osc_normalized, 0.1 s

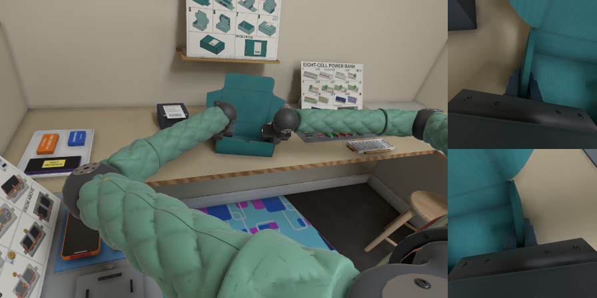R 781 -319 26, 53 -30 -80, -48 -87 0, 9. L 889 -121 24, 53 -26 -81, -51 -86 -6, 16. Base. Camera 122 426 600, 66 -51 -56, -54 -83 13

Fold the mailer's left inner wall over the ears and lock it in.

[0.002, 0.000, -0.002, 0.000, 0.000, 0.000, 0.87, 0.001, -0.004, 0.031, -0.021, 0.015, 0.001, 0.77, 0.000, 0.000, 0.000]
